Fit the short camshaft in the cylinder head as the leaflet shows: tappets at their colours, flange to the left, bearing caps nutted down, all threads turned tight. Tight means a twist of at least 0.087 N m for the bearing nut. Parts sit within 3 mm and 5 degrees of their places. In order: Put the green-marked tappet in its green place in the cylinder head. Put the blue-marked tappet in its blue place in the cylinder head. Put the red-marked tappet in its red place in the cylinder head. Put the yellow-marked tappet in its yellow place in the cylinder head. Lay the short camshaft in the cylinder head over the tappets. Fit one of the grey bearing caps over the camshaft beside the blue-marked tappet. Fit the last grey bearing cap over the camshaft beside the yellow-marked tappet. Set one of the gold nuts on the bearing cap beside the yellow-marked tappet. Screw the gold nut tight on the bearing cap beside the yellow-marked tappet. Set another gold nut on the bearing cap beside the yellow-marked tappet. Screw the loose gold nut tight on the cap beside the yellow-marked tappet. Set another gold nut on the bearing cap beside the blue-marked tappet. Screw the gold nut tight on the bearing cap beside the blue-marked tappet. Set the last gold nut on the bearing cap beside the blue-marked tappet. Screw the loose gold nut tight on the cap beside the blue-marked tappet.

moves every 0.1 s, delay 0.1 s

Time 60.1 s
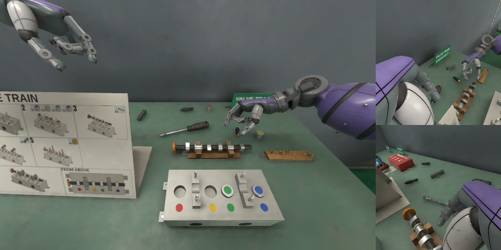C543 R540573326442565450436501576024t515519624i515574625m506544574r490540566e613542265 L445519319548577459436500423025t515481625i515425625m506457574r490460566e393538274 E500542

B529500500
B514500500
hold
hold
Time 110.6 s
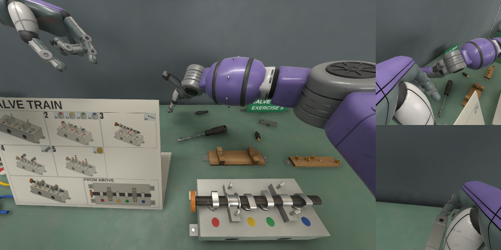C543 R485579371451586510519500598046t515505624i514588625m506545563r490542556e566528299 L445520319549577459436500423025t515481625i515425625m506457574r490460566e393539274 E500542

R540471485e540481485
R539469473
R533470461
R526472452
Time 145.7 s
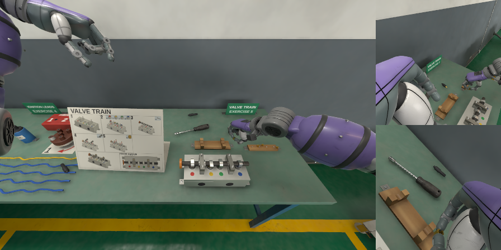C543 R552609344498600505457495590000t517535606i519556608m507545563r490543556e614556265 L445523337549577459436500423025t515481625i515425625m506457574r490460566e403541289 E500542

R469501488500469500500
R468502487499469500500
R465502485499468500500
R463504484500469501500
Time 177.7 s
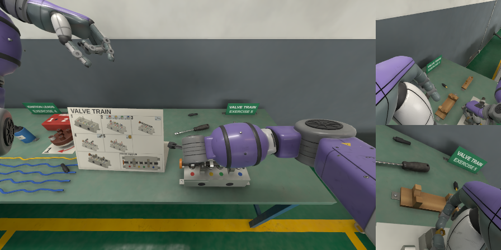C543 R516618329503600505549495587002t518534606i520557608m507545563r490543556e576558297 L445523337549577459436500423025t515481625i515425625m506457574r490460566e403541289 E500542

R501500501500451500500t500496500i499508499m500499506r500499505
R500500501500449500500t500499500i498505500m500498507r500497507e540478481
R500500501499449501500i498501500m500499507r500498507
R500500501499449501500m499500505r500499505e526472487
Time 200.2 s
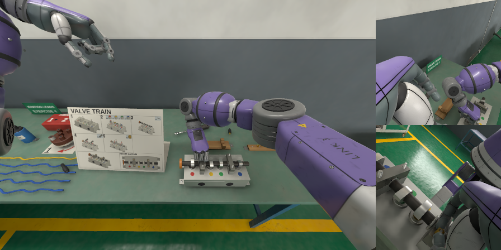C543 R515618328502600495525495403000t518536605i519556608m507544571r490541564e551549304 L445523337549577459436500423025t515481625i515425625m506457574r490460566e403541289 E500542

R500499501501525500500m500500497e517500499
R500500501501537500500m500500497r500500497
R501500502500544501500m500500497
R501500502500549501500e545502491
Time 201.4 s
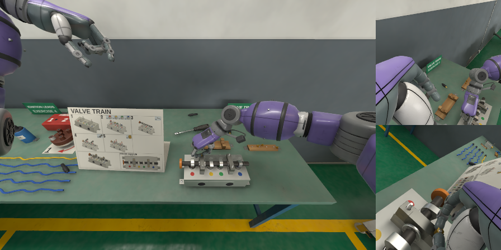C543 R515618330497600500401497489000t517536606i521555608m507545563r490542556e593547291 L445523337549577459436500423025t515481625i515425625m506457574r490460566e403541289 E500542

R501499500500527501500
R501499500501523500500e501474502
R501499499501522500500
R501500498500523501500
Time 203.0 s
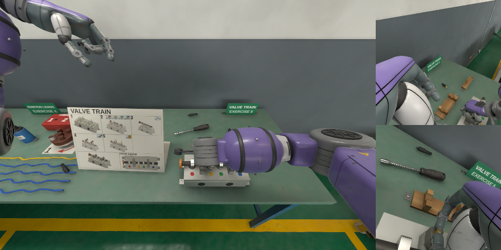C543 R516618329501600505527495596000t519535606i521555608m507545562r490543556e582562293 L445523337548577459436500423025t515481625i515425625m506457574r490460566e403541289 E500542

R498499499500529499500e471503509
R499499499499517499500
hold
hold
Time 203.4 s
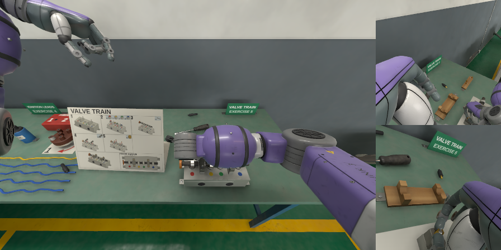C543 R516618328503600505569495572000t518535606i521555608m507545562r490543556e570565296 L445523337548577459436500423025t515481625i515425625m506457574r490460566e403541289 E500542

R499499500499498500500t503507496i499493495e500493503
R499499500499495500500t501503499i500497499e502488505
R499499500500488500500t500499500i501500500e508483505
R500499500499480500500i502501500
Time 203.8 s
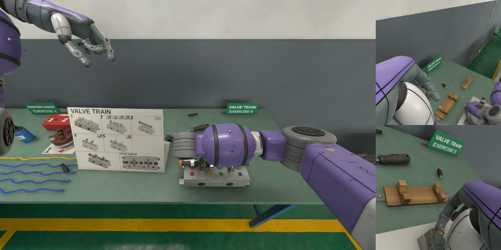C543 R516618328503600504569495572000t519535606i520555608m507545562r490543556e571562297 L445523337549577459436500423025t515481625i515425625m506457574r490460566e403541289 E500542

R500499501499468500500t500498500i501502500
R500500500499460499500t500497499i500502499
R501500500500454500500t500495500i500506499m500500501r500499501
R501500501500450500500t499495501i498507500m500499505r500498505
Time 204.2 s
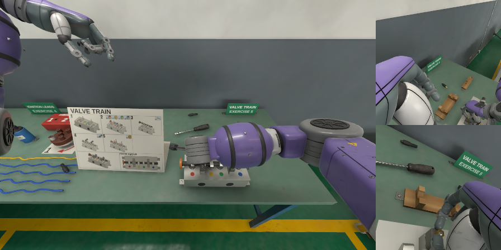C543 R516618329502600505536495593003t518532606i522557609m507545562r490543556e580556296 L445523337549577459436500423025t515481625i515425625m506457574r490460566e403541289 E500542

R501500501499449500500t500498500i498506500m500499506r500499505e540478480
R500500500499450500500t499501500i497503500m500500506r500499505
R500500501499450501500m500500506r500499505e525473487
R500501500499451501500i498500500m500500505r500499504
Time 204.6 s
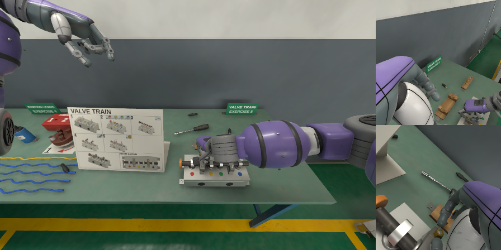C543 R516618329500600505476496597010t518528606i520564608m507544568r490542561e595548289 L445523337549577459436500423025t515481625i515425625m506457574r490460566e403541289 E500542

R500499501500461501500m500500504r500499503
R500499501500474501500e497474505
R499500501500481501500
R499500501499483500500
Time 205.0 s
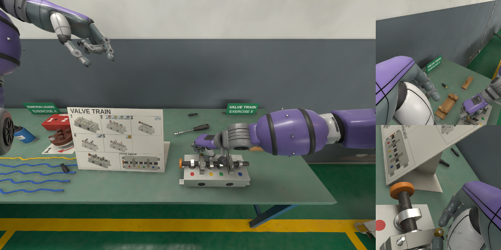C543 R516618329497600503423496563009t517530606i517565608m507544574r490540565e598537288 L445523337549577459436500423025t515481625i515425625m506457574r490460566e403541289 E500542

R499500500499482500500
R501500501500484500500e477468512
R501499502501487500500e490489505
R499499501500488500500
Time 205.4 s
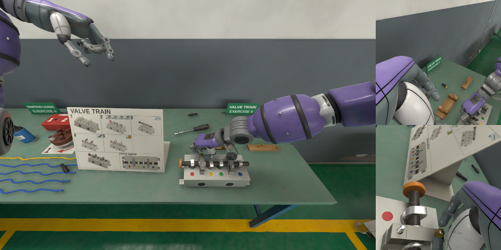C543 R516618329496600502410496543009t517530606i517565608m507544574r490540566e591524293 L445523337549577459436500423025t515481625i515425625m506457574r490460566e403541289 E500542

R499501499499487500500
R500500499500487500500
R500500499500488500500e509526493
R500500500500488500500
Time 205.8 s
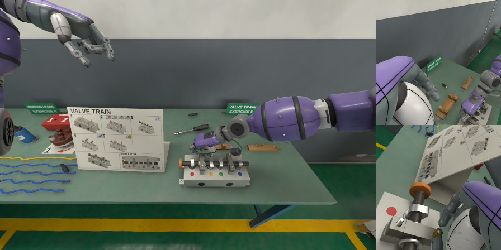C543 R515618329496600501404496527009t517530606i517565608m507544574r490540566e594532291 L445523337549577459436500423025t515481625i515425625m506457574r490460566e403541289 E500542

R500500500500488500500
R500501500500485500500
R499500500500473500500
R499500500500459500500
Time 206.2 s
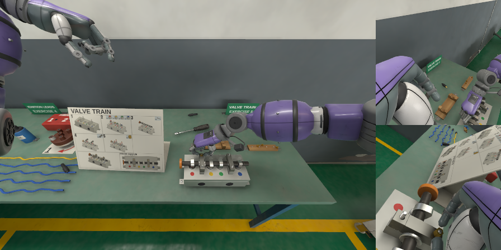C543 R515618330496600501400496509009t517530606i517565608m507544574r490540566e595540290 L445523337549577459436500423025t515481625i515425625m506457574r490460566e403541289 E500542

R498500499500452500500
R498500499500449500500e458511522
R498500499499449500500
R499500500500450500500
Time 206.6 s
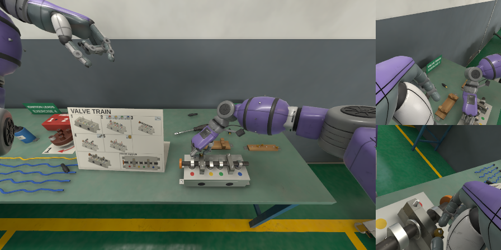C543 R515618329496600498414496449009t517530606i517565608m507544574r490540566e584548296 L445523337548577459436500423025t515481625i515425625m506457574r490460566e403541289 E500542

R500501499500449499500e448500517
R500501499501449499500e448494515
R500500499501451499500
R500500499501455499500
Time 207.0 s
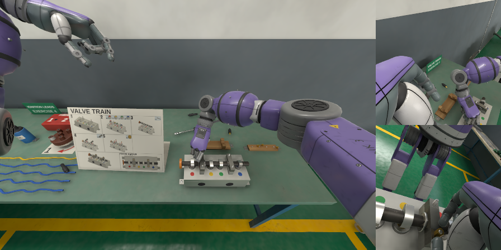C543 R514618328498600495468495405009t517530606i517565608m507544574r490540566e563548303 L445523337548577459436500423025t515481625i515425625m506457574r490460566e403541289 E500542

R501501500500463498500e469495504
R501501501501473498500
R501500501501485499500
hold
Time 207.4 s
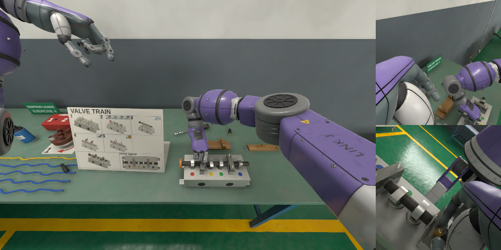C543 R515618328501600495517495402009t517530606i517565608m507544574r490540566e551546305 L445523337549577459436500423025t515481625i515425625m506457574r490460566e403541289 E500542

hold
hold
Rt500502500i500497500
Rt500505500i501495500
Ri501495500
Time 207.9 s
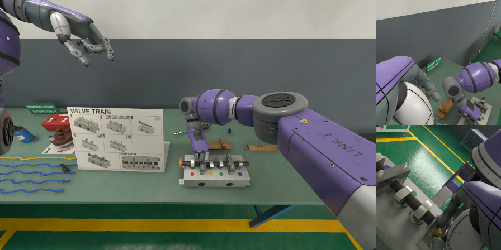C543 R515618328502600496525495403009t517530606i518564608m507544574r490540566e551546305 L445523337549577459436500423025t515481625i515425625m506457574r490460566e403540289 E500542

Ri501494500
Ri500495500
Rt500501500i500495500
Rt500498499i500498499
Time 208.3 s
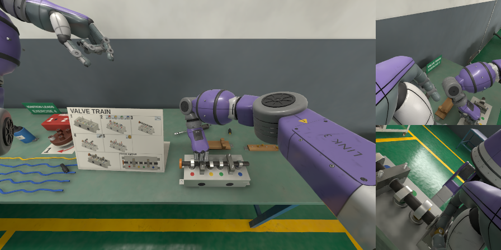C543 R515618328502600496525495403001t517535607i518557609m507544574r490540566e551546305 L445523337549577459436500423025t515481625i515425625m506457574r490460566e403541289 E500542

Rt501502498i501495497m500500498r500500499
Rt501506496i501492495m500500497r500500497
Rt501507496i502491494m500500497
R500500501500502500500t501508497i502490495m500500497r500500497
R500500501500509500500m500500497r500500497
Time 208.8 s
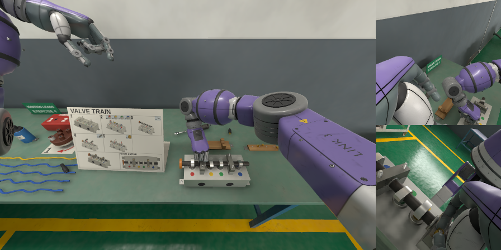C543 R515618328502600496525495403000t518535605i519556608m507544571r490540563e551546305 L445523337549577459436500423025t515481625i515425625m506457574r490460566e403541289 E500542

R500500501500519500500m500500497
R500500501500531500500i502490494m500500497r500500497
R500500502500541500500m500500497r500501497e531502496
R501500502500547500500
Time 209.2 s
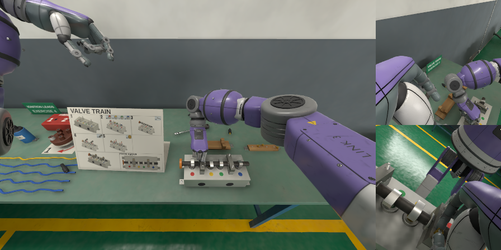C543 R515618328501600496501496400000t518536606i519556608m507544568r490540560e555547305 L445523337549577459436500423025t515481625i515425625m506457574r490460566e403541289 E500542

R501500502500551500500m500500497r500501498e547498490
R501500502500551500500
R502500502500552500500
R502500501500552501500m500501498r500501499e551494479
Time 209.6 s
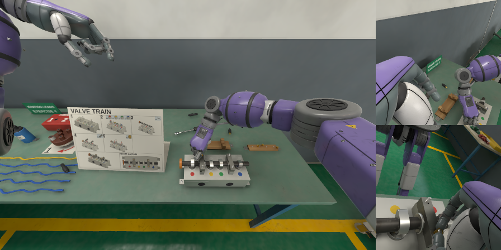C543 R515618329498600497438496421000t518536606i519556608m507544564r490541557e573547301 L445523337549577459436500423025t515481625i515425625m506457574r490460566e403541289 E500542

R502500501500551501500
R502500501500550500500
R502500501500548500500e529478484
R502500500501537501500
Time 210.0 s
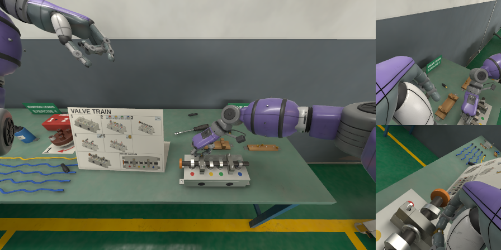C543 R515618330497600499401497489000t518536606i519556608m507545562r490542556e591544293 L445523337549577459436500423025t515481625i515425625m506457574r490460566e403541289 E500542

R501500500501524501500
R501500500500515500500
R501500500500513500500
R501500500500513500500e494477505
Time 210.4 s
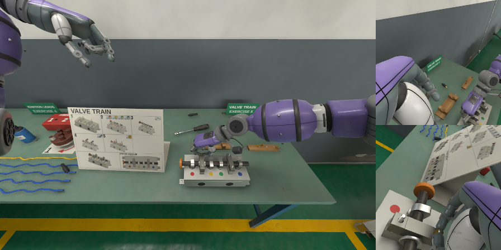C543 R515618330496600501402496521000t518536606i519556608m507545562r490542556e595536291 L445523337549577459436500423025t515481625i515425625m506457574r490460566e403541289 E500542

R501500500500513500500
R501500500500513500500e488475506
R501500498499514500500e499493500
R500500498499517500500
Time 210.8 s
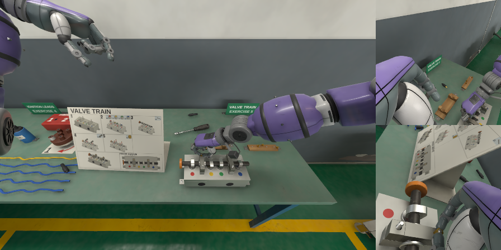C543 R516618330496600502409495540000t518536606i519556608m507545562r490542556e592526293 L445523337549577459436500423025t515481625i515425625m506457574r490460566e403541289 E500542

R500501499499520500500
R501500499500522500500
R501500499501522500500
R501500499500529499500e505529492
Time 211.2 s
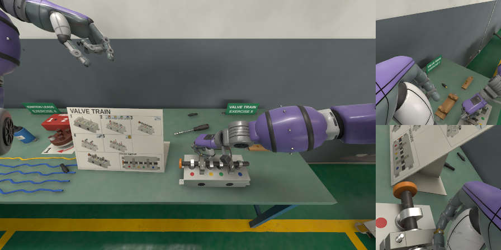C543 R515618329497600503423496563000t518536606i519556608m507545562r490542556e598536288 L445523337549577459436500423025t515481625i515425625m506457574r490460566e403541289 E500542

R501500499500541499500
R501500499500549500500e485530506
R501500499501552500500
R500500499501551500500e466524517
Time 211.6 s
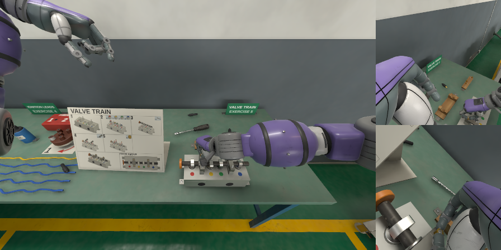C543 R516618329499600504469496595000t518535606i519556608m507545562r490542556e597548288 L445523337549577459436500423025t515481625i515425625m506457574r490460566e403541289 E500542

R500500498500551500500
R499500498500550500500e456522517
R499500498499549499500
R499500498499542499500
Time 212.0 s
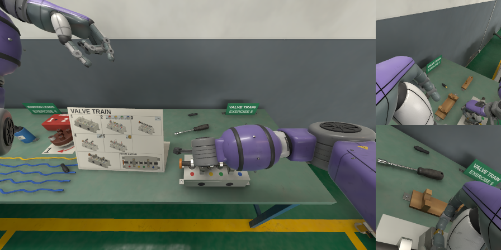C543 R516618329500600505530495595000t518535606i519556608m507545562r490542556e582557294 L445523337548577459436500423025t515481625i515425625m506457574r490460566e403541289 E500542

R499500499499533499500e469506509
R499499499499521499500
hold
hold
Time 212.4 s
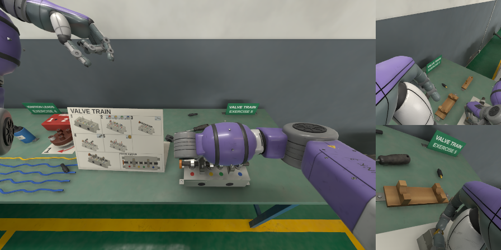C543 R516618328503600504571495571000t517535606i519556608m507545562r490542556e570561298 L445523337548577459436500423025t515481625i515425625m506457574r490460566e403541289 E500542

hold
hold
Re499504498
Re499511495
Rt501506497i501493496r500501500e500515493
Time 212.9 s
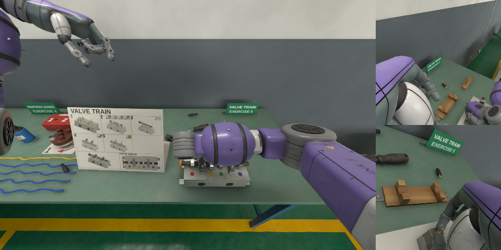C543 R516618328504600504571495570000t517535606i519556608m507545562r490542556e570562298 L445523337549577459436500423025t515481625i515425625m506457574r490460566e403541289 E500542

R499500499500498500500t500502499i500498499r500501500
R499500500500495500500t500499500i500501500r500499500e504507496
R500500500499487500500t500498500i500501500r500499500
R500500500499479500500t500497500i500502499
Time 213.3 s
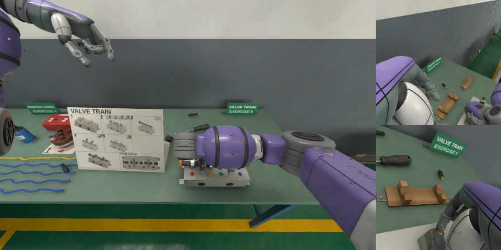C543 R516618329503600504567495574002t517534606i518557609m507545562r490542556e571566295 L445523337549577459436500423025t515481625i515425625m506457574r490460566e403541289 E500542

R501499500500468500500t500497500i500502500
R501500500500459500500t500495501i499508499m500499502r500500502e537480492
R501500501499454500500t500497500m500498507r500499505
R501500501499451500500t500499500i499504500m500499508r500498506
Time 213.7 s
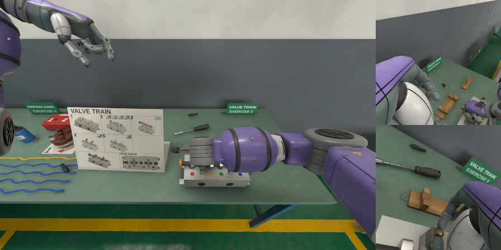C543 R516618329502600505526495597008t517530607i518562608m507544563r490542557e581561293 L445523337549577459436500423025t515481625i515425625m506457574r490460566e403541289 E500542

R500500501500450501500m500499507r500498506e540476482
R500500501500450501500i500499500m499500505r500499505
R500500501499449501500m499500504
R500500501499451501500e515469494
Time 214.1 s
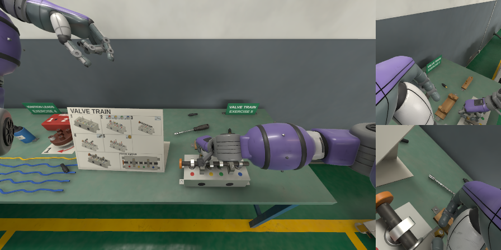C543 R516618329499600504457496590009t517530606i518564608m506543572r490540565e596552287 L445523337549577459436500423025t515481625i515425625m506457574r490460566e403541289 E500542

R500499501500461501500
R500499502500470501500r500500501
R499500500499475501500
R500499501500477500500
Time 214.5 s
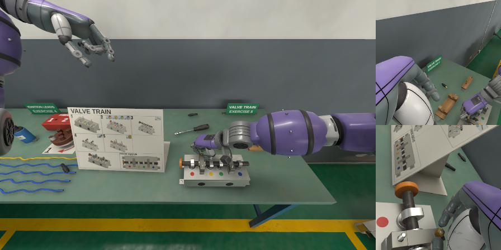C543 R516618329497600503418496556009t517530606i518564608m506543574r490540566e600541287 L445523337549577459436500423025t515481625i515425625m506457574r490460566e403541289 E500542

R500499502500477500500e490485509
R500500502500478500500e497508502
R499501500500478500500e502526497
R499500499500478500500e501530496
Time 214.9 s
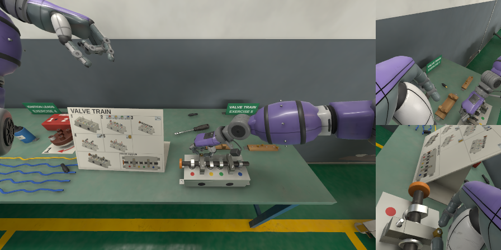C543 R515618330496600502404496528009t517530606i518564608m506543574r490540566e596536290 L445523337549577459436500423025t515481625i515425625m506457574r490460566e403541289 E500542

R500500499499473500500
R499500500500462500500
R498500500500453500500
R498500499500450501500
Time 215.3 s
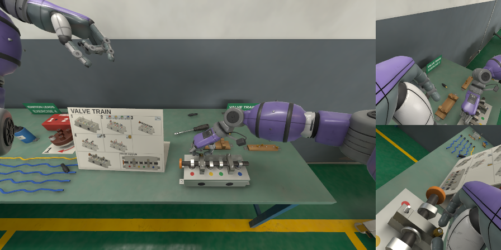C543 R515618330496600500400496492009t517530606i518564608m506543574r490540566e594546290 L445523337549577459436500423025t515481625i515425625m506457574r490460566e403541289 E500542

R499500499500449500500
R499501499500449500500e451502523
R499500499500449499500
R500500499501450499500e449494518
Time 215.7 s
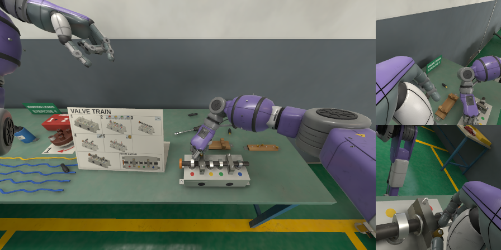C543 R515618329496600497429495429009t517530606i518564608m506543574r490540566e577551298 L445523337548577459436500423025t515481625i515425625m506457574r490460566e403541289 E500542

R500500499501450499500
R501500500501451499500e454493509
R501501500501456498500
R501501501501466498500
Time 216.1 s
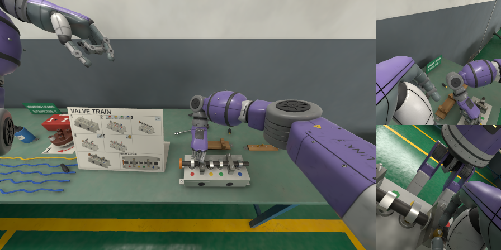C543 R515618328499600495498495400009t517530606i518564608m506543574r490540566e558550304 L445523337548577459436500423025t515481625i515425625m506457574r490460566e403541289 E500542

R501501500501478499500
R501501500500490499500
hold
hold
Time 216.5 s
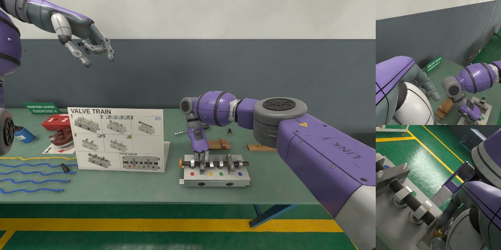C543 R515618328501600495525495403009t517530606i518564608m506543574r490540566e551549305 L445523337549577459436500423025t515481625i515425625m506457574r490460566e403541289 E500542

hold
R500500500501492500500t501505500i501495500
R501500500501485500500
R500500500500488500500t500504500i500495500
R500500500t500502500i501495500
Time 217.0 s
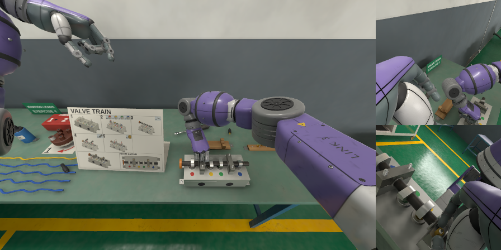C543 R515618328502600496535496406004t518533606i518561608m506543574r490540566e550548305 L445523337549577459436500423025t515481625i515425625m506457574r490460566e403541289 E500542

Ri501495500
R500500500500501500500t500501500i501495500
R500500500500506500500t500501498i500496497e502497501
R500501501500513500500t501510494i502490493m500500498r500500498
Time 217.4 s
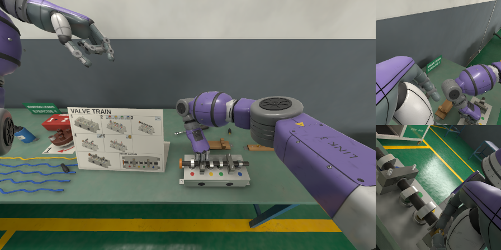C543 R515618328502600496538495408000t518535607i519557609m506543574r490540566e549548305 L445523337549577459436500423025t515481625i515425625m506457574r490460566e403541289 E500542

R500500501500520500500t502517489i503484488m500500497r500500497
R500499501500525500500t502518489i503482487
R501499501500528500500t503520488i503480486m501500497r500500497
R500499501500529500500m501500497r500500497
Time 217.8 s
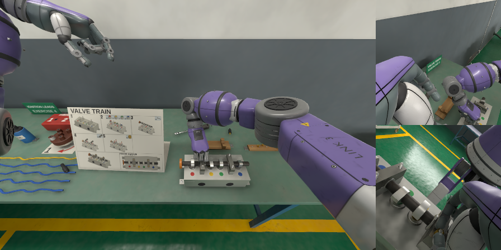C543 R515618328501600495514495401000t518536605i520556608m506543571r490540564e553549304 L445523337549577459436500423025t515481625i515425625m506457574r490460566e403541289 E500542

R500500501500529500500m500500497e523500497
R500500501500528500500m500500497r500500497
R500500501500527500500
R500500501500527500500m500500497r500501497
